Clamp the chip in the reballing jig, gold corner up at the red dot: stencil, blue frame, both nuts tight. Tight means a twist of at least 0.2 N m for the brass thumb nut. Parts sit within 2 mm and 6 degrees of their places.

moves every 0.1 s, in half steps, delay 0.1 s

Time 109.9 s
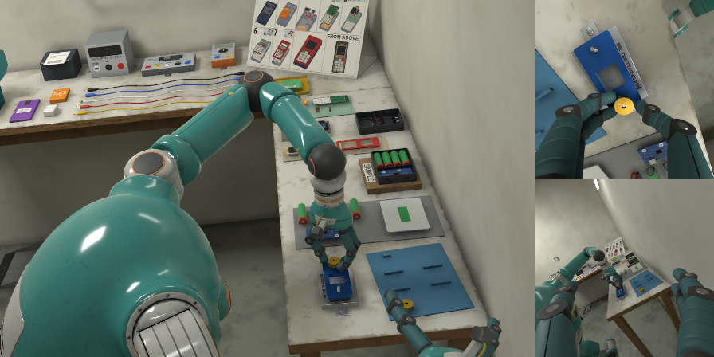C531 R540675440507507599590542491126t500425646i512574647m488574647e483723382 L509733551500600500407500538025t500523646i512480647m488481646e475664618

L500500500501386501500m500499500
L500500497500386500500m500499500
L501500499500386500500
L500500500501386501500m500499500e500490497
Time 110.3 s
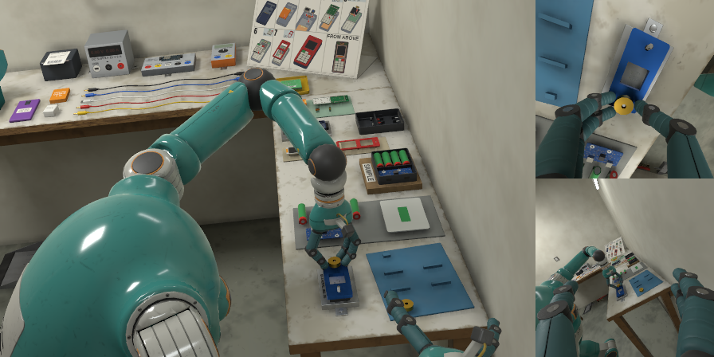C531 R540675440507507599590542490126t500425646i512574647m488574647e483723382 L509733551500600500411500455025t500522646i512480647m488480646e475663618

L500500500500386503500
L501500499500386500500e499490499
L503500500500386500500
L501500501501386501500e500490497
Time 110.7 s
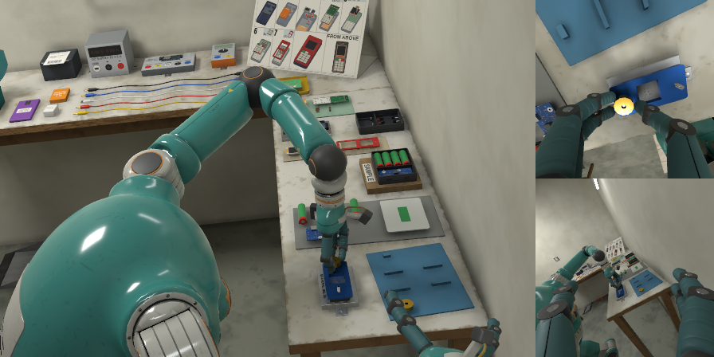C531 R540675440507507599590542491126t500425646i512574647m488574647e483723382 L509733551500600500476500403025t500522646i512480647m488480646e475661617

L501500501501386501500
L501498499500386500500e498486496
L500500500499386501500
L500500500500386503500
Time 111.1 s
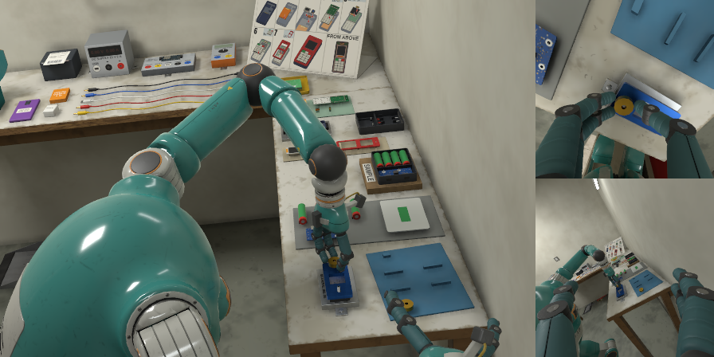C531 R540675440507507599590542491126t500425646i512574647m488574647e483723382 L509733551500600500566500425025t500522646i512480647m488480646e475658617

L501500501501386501500e501486493
L501500501501386501500
L500500500501386501500
L499500501501386501500
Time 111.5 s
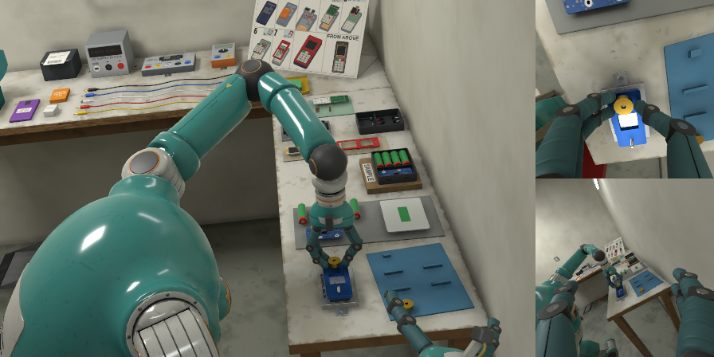C531 R540675440507507599590542491126t500425646i512574647m488574647e483723382 L509733551500600500599500490025t500522646i512480647m488480646e475656616

L500500503500386500500e497490497
L500500503499386501500
L500500500499386501500e497484494
L499500499501386501500
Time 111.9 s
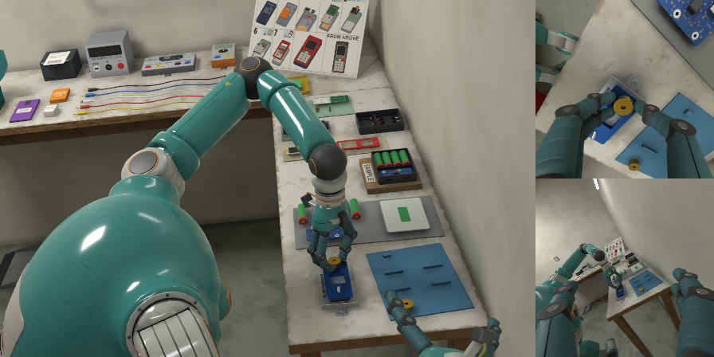C531 R540675440507507599590542491126t500425646i512574647m488574647e483723382 L509733552500600500565500576025t500522646i512480647m488480646e474654615

L499498499501388501500
L499500501500394503500
L499500501499434501500
L500500500500476500500
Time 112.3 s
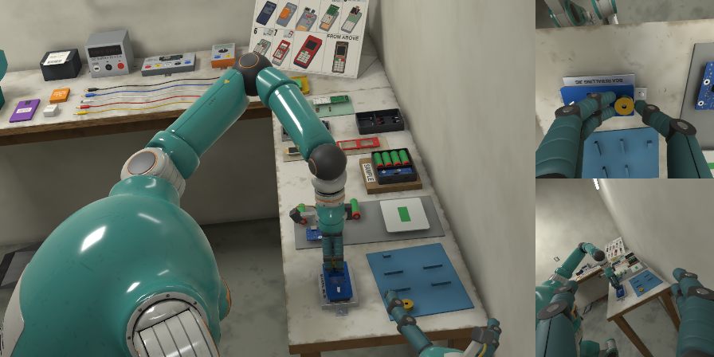C531 R540675440507507599590542491126t500425646i512574647m488574647e483723382 L509733552499600500498500600025t500522646i512480647m488480646e474652615

hold
hold
L500500500500502500500t500495500i500505500m500504500
Lt500494500m500505500
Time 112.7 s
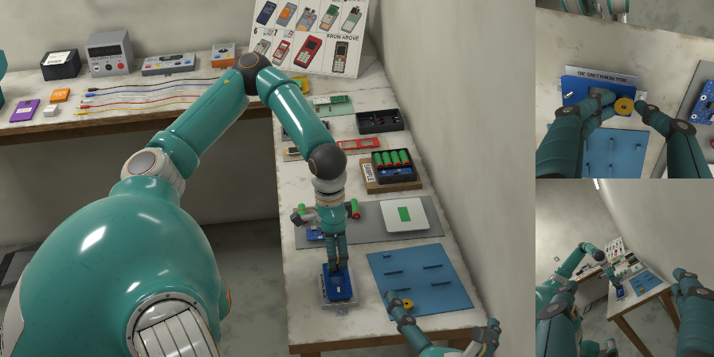C531 R540675440507507599590542491126t500425646i512574647m488574647e483723382 L509733552500600500488500599025t500522646i512480647m488480646e474652615

L500500500500504500500t500494500i500506500
L500500500500508500500t500499499i500506500m500502500
L500500500500520500500t500495498i500503499m500502499
L500500500500536500500t500492497i500504498m500504498e500498500
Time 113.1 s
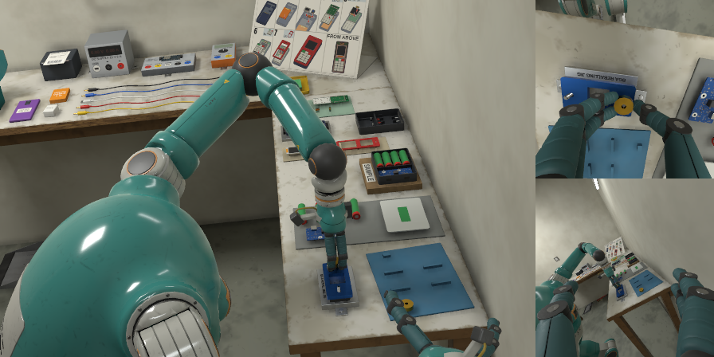C531 R540675440507507599590542490126t500425646i512574647m488574647e483723382 L509733552499600500493500600019t500519646i512484648m488482647e474652615

L500500500499568499500t500488496i500506497m500507498
L501500499499598499500t500489496i500507497m500507498
L501500499500610497500e502512504
L501500499500614497500
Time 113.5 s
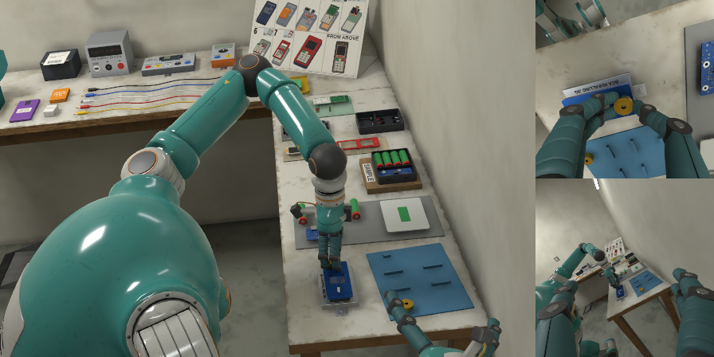C531 R540675440507507599590542490126t500425646i512574647m488574647e483723382 L509733552499600500538500592017t500518646i512484647m488483647e474654615

L501500499500614500500e503504500
L501500499500614500500
L500500497499614499500
L499500499499614499500
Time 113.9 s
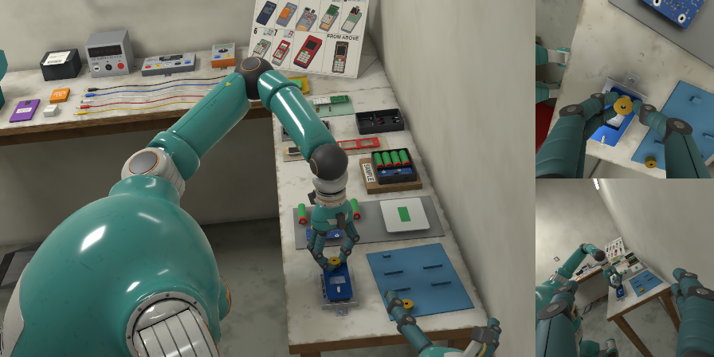C531 R540675440507507599590542490126t500425646i512574647m488574647e483723382 L509733551499600500595501532017t500517646i512484647m488483647e475655615

L499500499500614497500e501508501
L499500499500614497500
L499500499499614499500
L499500499500616500500e501504501
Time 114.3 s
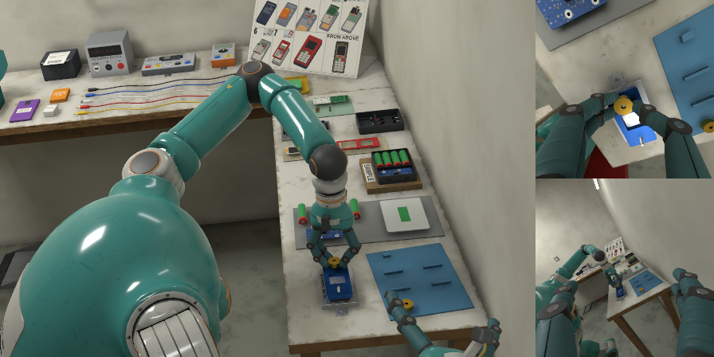C531 R540675440507507599590542490126t500425646i512574647m488574647e483723382 L509733551500600500580500440017t500517646i512484647m488483647e475659617

L497500500500614497500
L497500500499614499500
L499498501500614500500
L499500501500614500500e500506503
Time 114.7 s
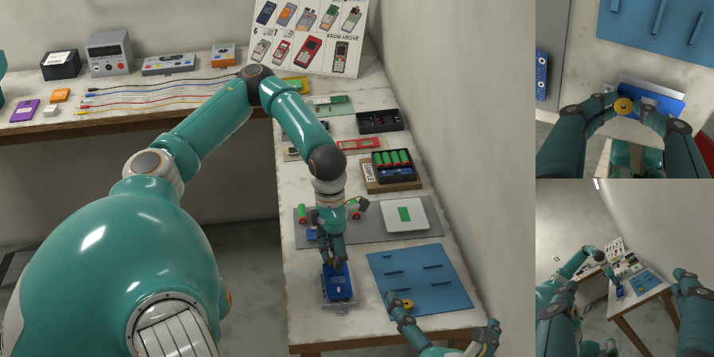C531 R540675440507507599590542491126t500425646i512574647m488574647e483723382 L509733551500600500518500402017t500517646i512484647m488483646e475660617

L499500501499614499500
L499498501499614499500
L499500501499614499500e497506506
L500500503499614499500
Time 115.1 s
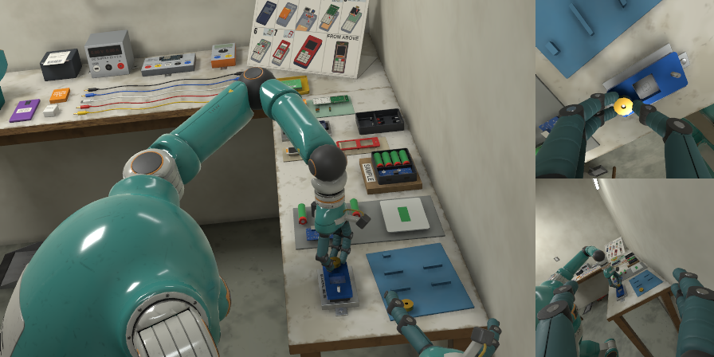C531 R540675440507507599590542491126t500425646i512574647m488574647e483723382 L509733551499600500429500429017t500518646i512484647m488483646e476662618

L500500503499614499500
L500500503500614497500e499504501
L501498501500614497500
L501498501500614500500
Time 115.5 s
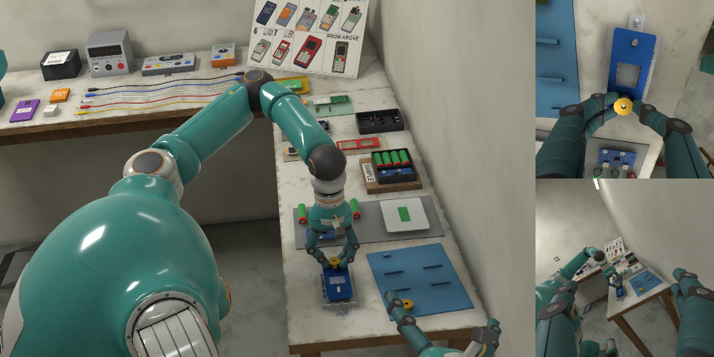C531 R540675440507507599590542491126t500425646i512574647m488574647e483723382 L509733551500600500400500507017t500517646i512484647m488483646e475664618

L501500501500614500500e500506503
L501500501499608499500
L501498501499568499500
L500498500500524500500
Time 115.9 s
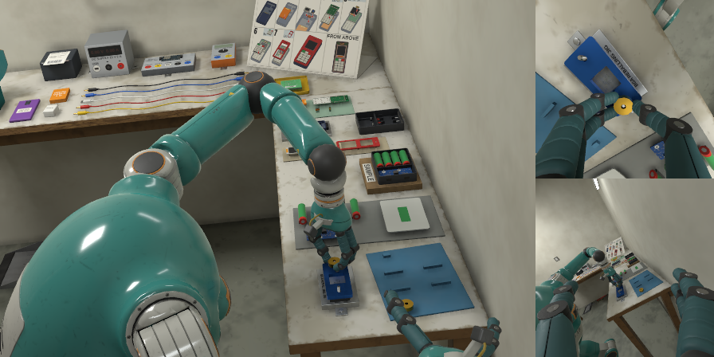C531 R540675440507507599590542491126t500425646i512574647m488574647e483723382 L509733552500600500431500572017t500517646i512484647m488483646e475665619

hold
hold
hold
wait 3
L500498500500498500500t500495499i500504499m500504499
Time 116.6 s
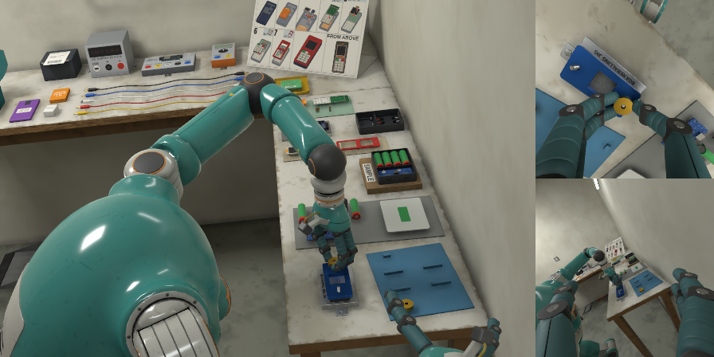C531 R540675440507507599590542491126t500425646i512574647m488574647e483723382 L509733552500600500439500579017t500517646i512484647m488483647e475666619

L500498500500494500500t500499500i500501500m500501500
L500498500500480500500t500502500i500498500m500498500
L500498500500462500500t500503500i500497500m500497500
L499498499500430500500i500496500m500497500e499492499
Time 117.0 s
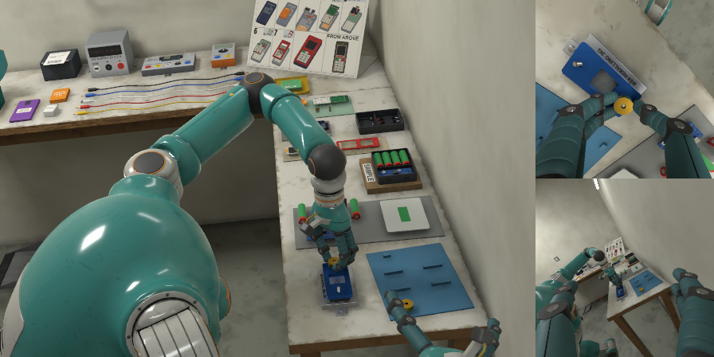C531 R540675440507507599590542490126t500425646i512574647m488574647e483723382 L509733552500600500430500572020t500519646i512483647m488482647e475666619

L499500499501402501500m500498500
L499500499500390503500e500490497
L501500499500386503500t500501500
L501500499501386501500
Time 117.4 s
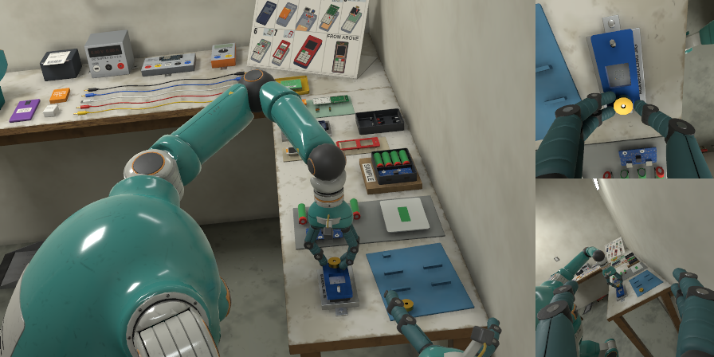C531 R540675440507507599590542491126t500425646i512574647m488574647e483723382 L509733551500600500400500507025t500521646i512479647m488479647e475664618

L500502500501386501500e500490497
L500500500500386500500t500500499
L501500499500386500500
L500500500501386501500e500490497
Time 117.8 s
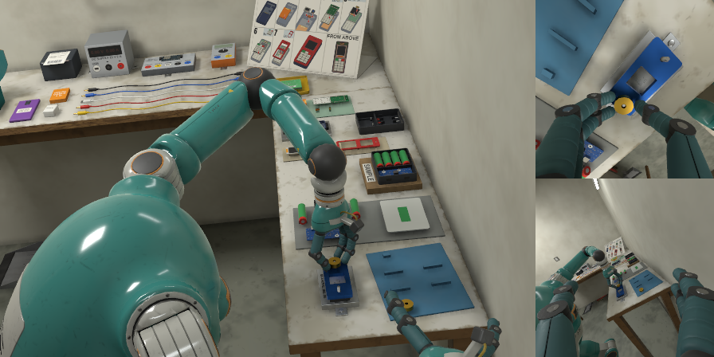C531 R540675440507507599590542491126t500425646i512574647m488574647e483723382 L509733551500600500429500429025t500522646i512479647m488479647e475662618

L500500500501386501500
L501498499500386500500
L501500499500386500500e499490499
L501500501500386503500
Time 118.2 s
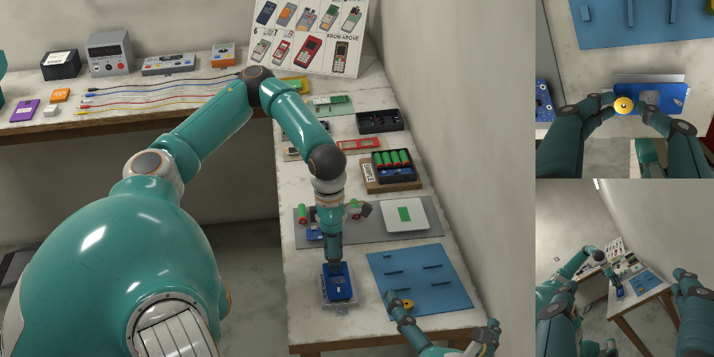C531 R540675440507507599590542491126t500425646i512574647m488574647e483723382 L509733551500600500518500402025t500522645i512479647m488479647e475660617

L500500500500386503500e500486494
L500500500501386501500
L503498500501386501500
L501500501501386501500
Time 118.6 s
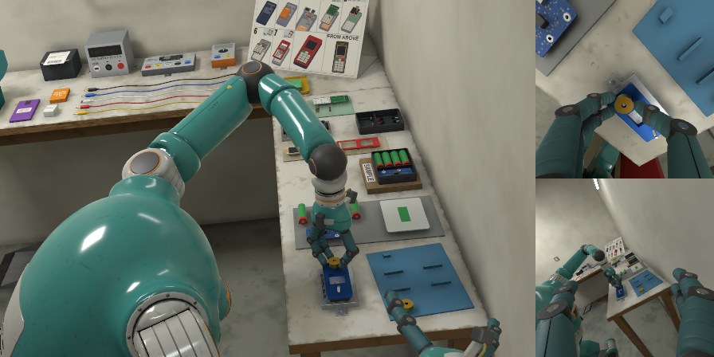C531 R540675440507507599590542491126t500425646i512574647m488574647e483723382 L509733551499600500586501449025t500522645i512479647m488479647e475658616

L501500501500386500500e497488497
L499500501500386500500
L499500501501386501500
L500500500500386503500e500486494
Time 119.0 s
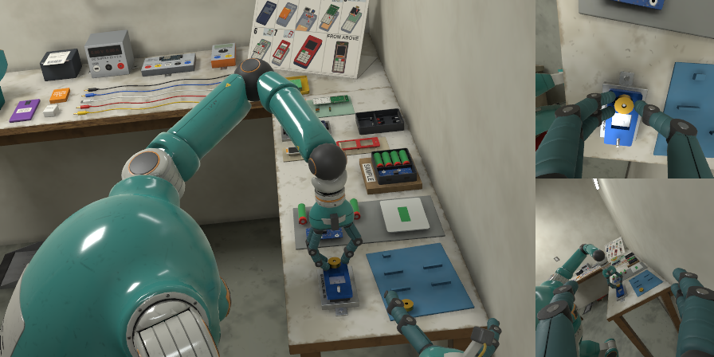C531 R540675440507507599590542491126t500425646i512574647m488574647e483723382 L509733551500600500595500532025t500522645i512479647m488479647e475656616

L500500500500386503500
L499500501501386501500
L499500501501386501500
L500500500500386500500e497484494
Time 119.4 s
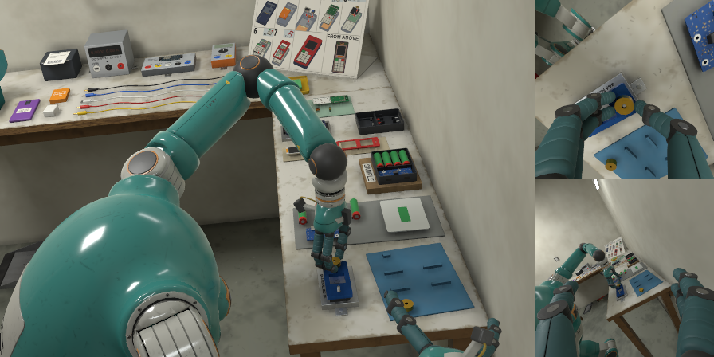C531 R540675440507507599590542490126t500425646i512574647m488574647e483723382 L509733552499600500538500592025t500522645i512479647m488479647e474653615

L500500500500394500500
L499500499500434500500
hold
hold
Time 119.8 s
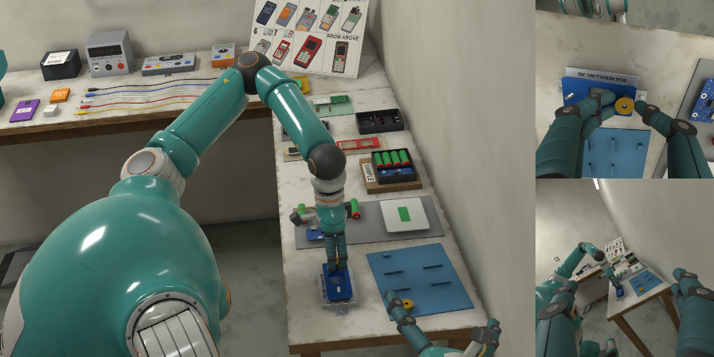C531 R540675440507507599590542491126t500425646i512574647m488574647e483723382 L509733551500600500488500599025t500522645i512479647m488479647e474651614

L500500500500500500500
hold
Lt500496500i500505500m500505500
Lt500495500i500506500m500506500
L500500500500502500500i500506500
L500500500500504500500t500501500i500506500m500506500
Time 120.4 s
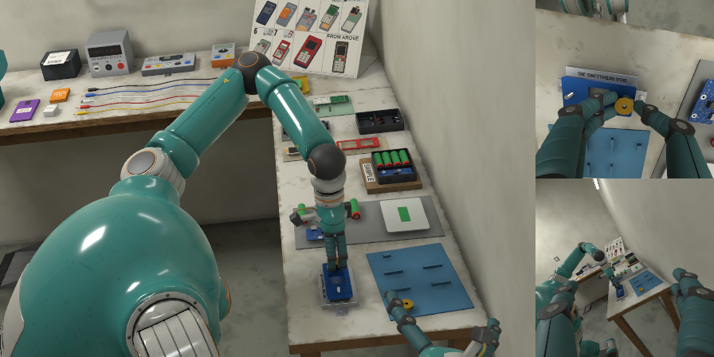C531 R540675440507507599590542491126t500425646i512574647m488574647e483723382 L509733552500600500489500599019t500520646i512483647m488483647e474651614

L500500500500508500500t500497499i500503499m500502499
L500500500500520500500t500493498i500504498m500504498
L501500501500536500500t500489496i500506497m500505497
L501500501500568500500m500506497
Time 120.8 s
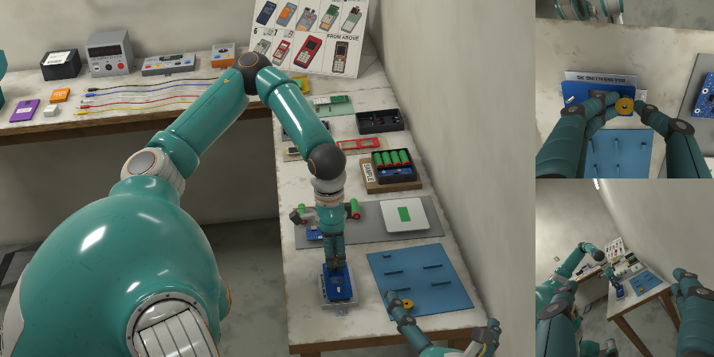C531 R540675440507507599590542490126t500425646i512574647m488574647e483723382 L509733551500600500500500600018t500519646i512485647m488484647e474652614

L501500499499598499500i500507498m500507498e501506501
L501500499499610499500
L501498499499614499500
L501498499500614497500t500491497
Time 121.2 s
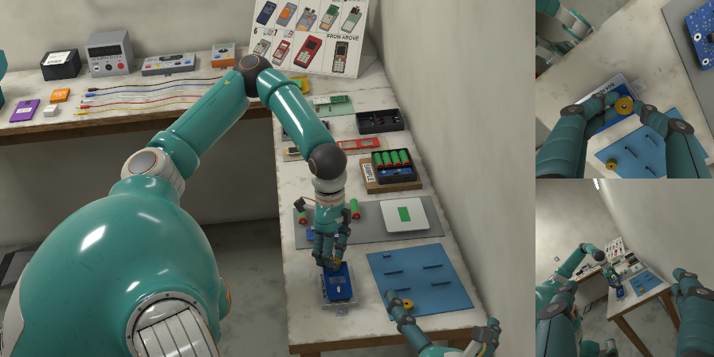C531 R540675440507507599590542490126t500425646i512574647m488574647e483723382 L509733552499600500566500575017t500518645i512485647m488484647e474653615

L501500499500614497500e503508500
L500500497500614500500
L500500497500614500500
L500500497499614499500e500506503
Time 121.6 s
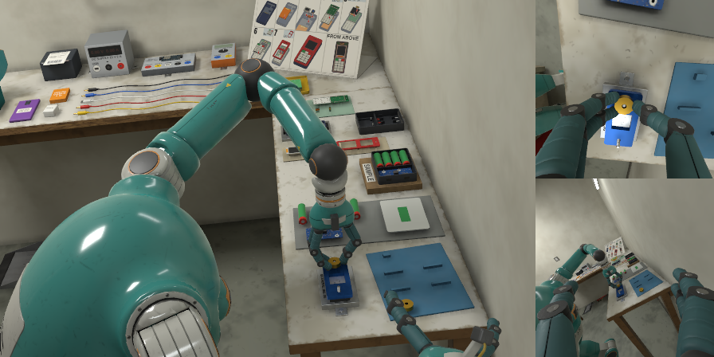C531 R540675440507507599590542490126t500425646i512574647m488574647e483723382 L509733551499600500600501500017t500518645i512485647m488485647e475656616

L499500499499614499500
L499498499500614497500
L499500499499614499500
L499500499499614499500e500508503
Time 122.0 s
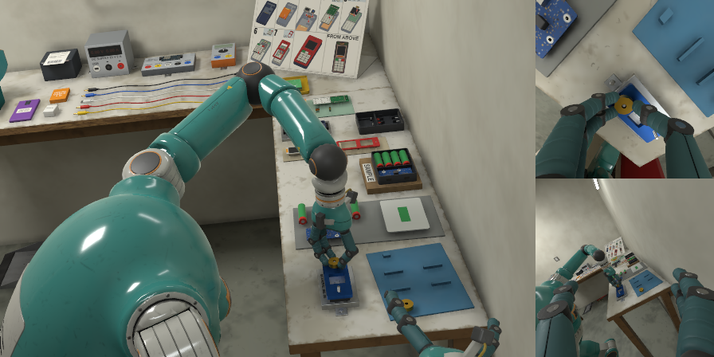C531 R540675440507507599590542490126t500425646i512574647m488574647e483723382 L509733551499600500557500418017t500518645i512485647m488484647e475659617

L499498499499614499500
L499500499499614499500e500508503
L499500499499614499500
L497498500500614497500e499508504
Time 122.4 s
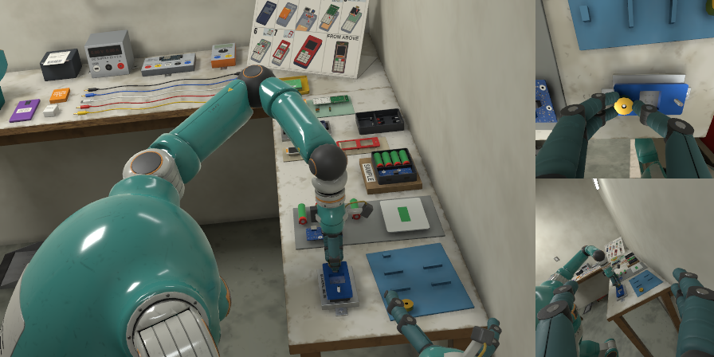C531 R540675440507507599590542490126t500425646i512574647m488574647e483723382 L509733551499600500475500403017t500518645i512485647m488484647e475661617

L497500500500614497500
L497500500500614500500e499504504
L499498501500616500500
L499500501500614500500
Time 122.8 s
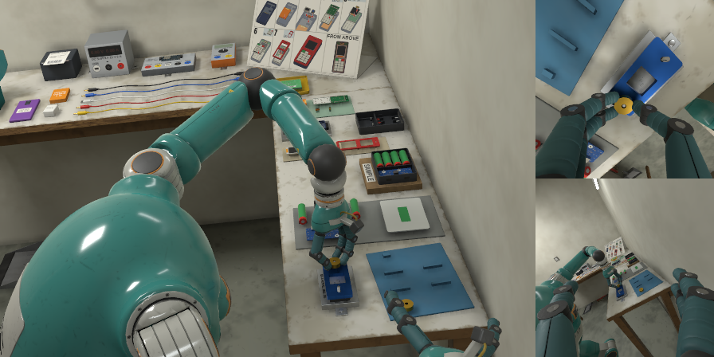C531 R540675440507507599590542490126t500425646i512574647m488574647e483723382 L509733551500600500416500446017t500518645i512484647m488484647e475662618

L499500501499614499500e499504501
L499498501499614499500
L499498501500614500500
L499500501500614500500
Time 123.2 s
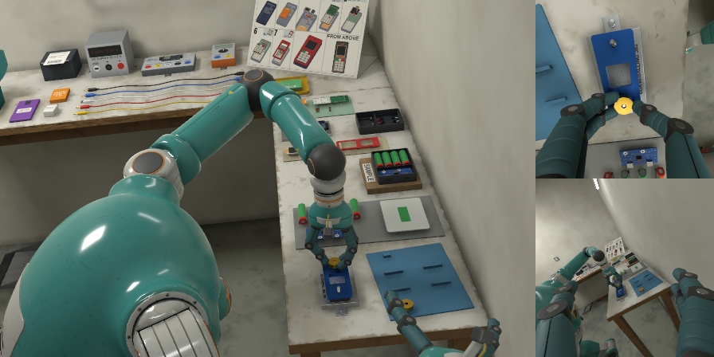C531 R540675440507507599590542491126t500425646i512574647m488574647e483723382 L509733551500600500404500529017t500518645i512484647m488484647e475664618

L501500501499606499500e499502501
L500498500500568500500
L500498500
L500500500500504500500
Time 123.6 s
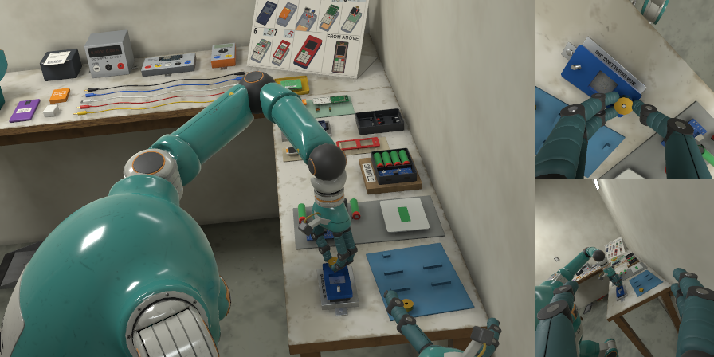C531 R540675440507507599590542490126t500425646i512574647m488574647e483723382 L509733551499600500439499579017t500518645i512484647m488484647e476665618

hold
Lt500494498i500506498m500506498
L500498500500498500500t500498499i500502499m500502499
L500498500500492500500t500501500i500499500m500499500
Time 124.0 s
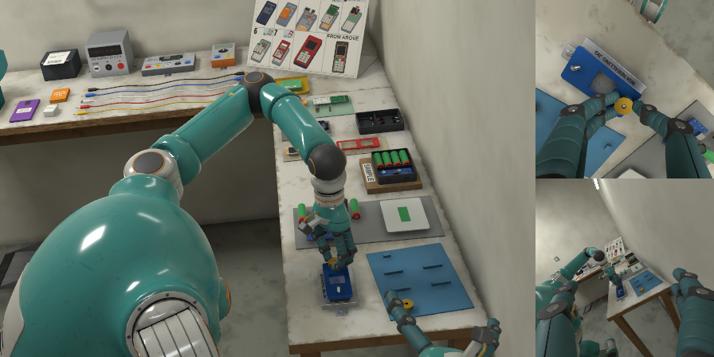C531 R540675440507507599590542490126t500425646i512574647m488574647e483723382 L509733551500600500438500579017t500519646i512484647m488484647e475665618

L500500500500480500500t500502500i500498500m500498500
L500500500500462500500t500503500i500496500m500497500
L500500500501430501500t500503500m500497500
L500500500501402501500
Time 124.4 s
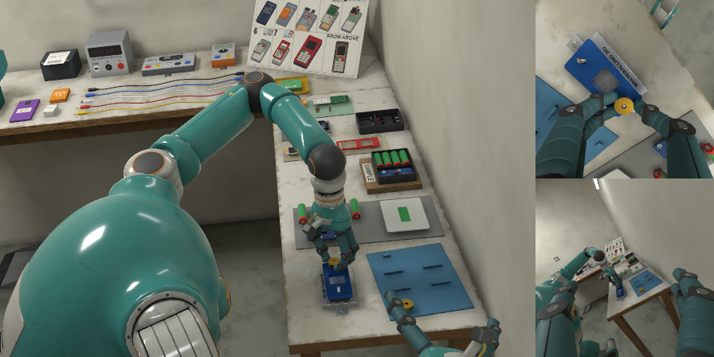C531 R540675440507507599590542491126t500425646i512574647m488574647e483723382 L509733551500600500422500563023t500521646i512482647m488482647e475665618

L499500499501390501500t500500499i500497500m500498500e500488497
L499500499500386500500t500499500i500499500
L499498499500386500500
L500500500499386501500i500500499e500490494
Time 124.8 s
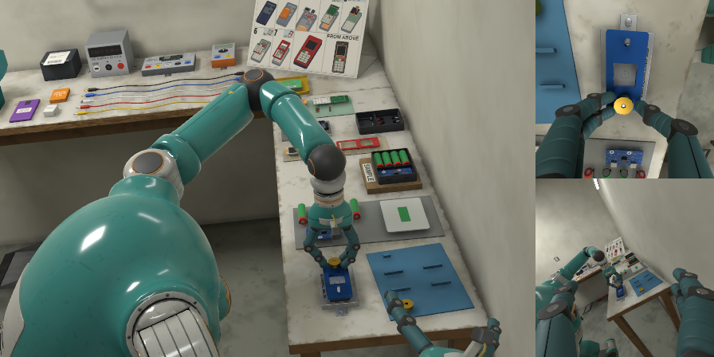C531 R540675440507507599590542491126t500425646i512574647m488574647e483723382 L508733551500600500403500475025t500522645i512479647m488479647e475663618

L501500499500386503500
L501500499501386501500
L501500499501386501500
L500500500500386500500e498486496
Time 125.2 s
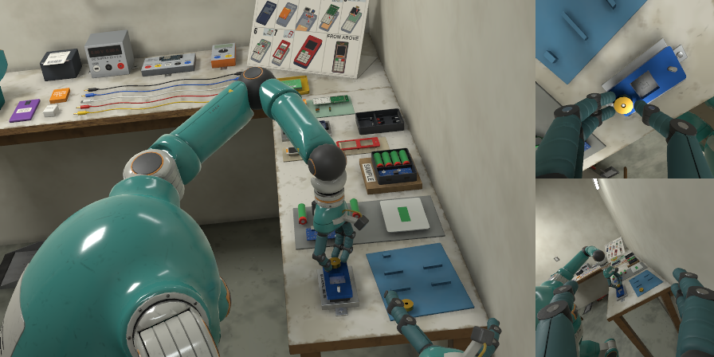C531 R540675440507507599590542491126t500425646i512574647m488574647e483723382 L509733551500600500446500416025t500521646i512479646m488479647e475662617

L501500501500386500500
L501500499501386501500
L501500499500386503500
L501500501501386501500e499488499
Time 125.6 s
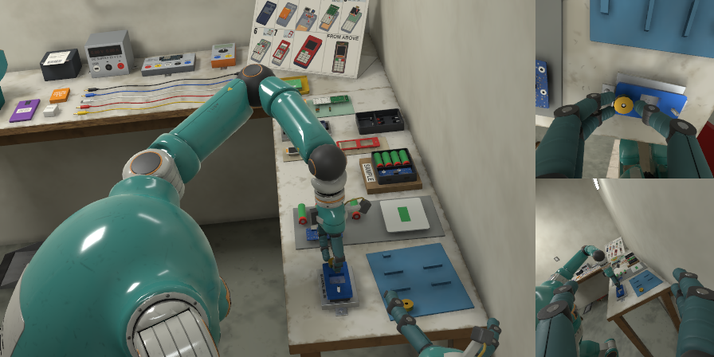C531 R540675440507507599590542490126t500425646i512574647m488574647e483723382 L509733551499600500538500408025t500521646i512479646m488479647e475660617

L500500503501386501500
L500500500500386500500
L500500500500386500500e497488497
L501500501501386501500
